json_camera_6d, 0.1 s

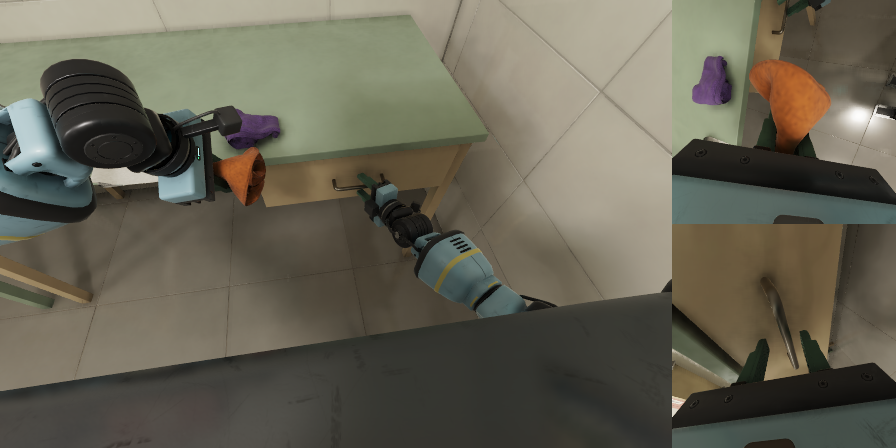R 73 -108 770, -49 -59 64, 3 72 69, 44. L -182 -74 456, 15 11 98, 13 98 -13, 18. Base. Head -8 58. Camera 1280, 0 -53 -85
{"right": {"position": [0.073, -0.108, 0.770], "rotation": [0.869, -0.360, 0.341, 0.028, 0.723, 0.691], "gripper": 0.044}, "left": {"position": [-0.182, -0.074, 0.456], "rotation": [0.980, -0.147, -0.137, 0.128, 0.983, -0.133], "gripper": 0.018}, "base": [0.000, 0.000, 0.000], "head": [-0.140, 1.014]}

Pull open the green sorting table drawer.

{"right": {"position": [0.072, -0.109, 0.770], "rotation": [0.868, -0.359, 0.342, 0.028, 0.723, 0.690], "gripper": 0.044}, "left": {"position": [-0.182, -0.074, 0.456], "rotation": [0.981, -0.138, -0.138, 0.120, 0.984, -0.131], "gripper": 0.009}, "base": [0.000, 0.000, 0.000], "head": [-0.139, 1.012]}
